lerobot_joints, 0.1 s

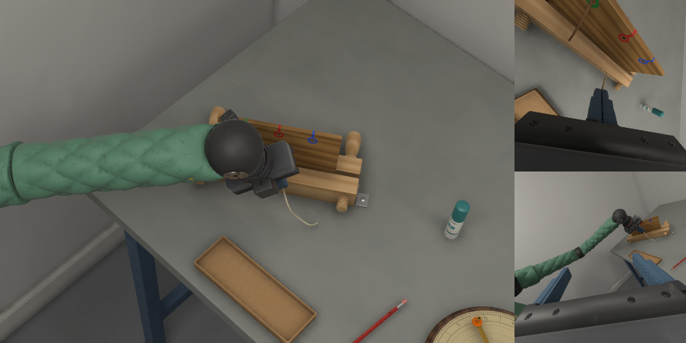R joints 26 38 -4 131 -79 67 -1, 613 -167 1210, 22 96 -18, 89 -27 -37, 110. L joints 58 37 -53 91 -135 83 102, 956 245 948, 48 0 -88, 77 -48 42, 0. Torso joints 696. Camera 386 -317 2165, 38 41 -83, 77 -64 3
{"right_j1.pos": 26.3, "right_j2.pos": 37.6, "right_j3.pos": -3.9, "right_j4.pos": 130.8, "right_j5.pos": -79.4, "right_j6.pos": 67.0, "right_j7.pos": -0.7, "right_grip.pos": 100, "left_j1.pos": 57.5, "left_j2.pos": 37.0, "left_j3.pos": -52.5, "left_j4.pos": 90.7, "left_j5.pos": -135.0, "left_j6.pos": 83.0, "left_j7.pos": 101.7, "left_grip.pos": 0, "t1.pos": 696.1}

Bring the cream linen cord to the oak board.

{"right_j1.pos": 26.3, "right_j2.pos": 37.6, "right_j3.pos": -3.9, "right_j4.pos": 130.8, "right_j5.pos": -79.4, "right_j6.pos": 67.0, "right_j7.pos": -0.7, "right_grip.pos": 100, "left_j1.pos": 61.9, "left_j2.pos": 34.4, "left_j3.pos": -54.5, "left_j4.pos": 85.6, "left_j5.pos": -128.3, "left_j6.pos": 88.7, "left_j7.pos": 91.2, "left_grip.pos": 0, "t1.pos": 696.1}
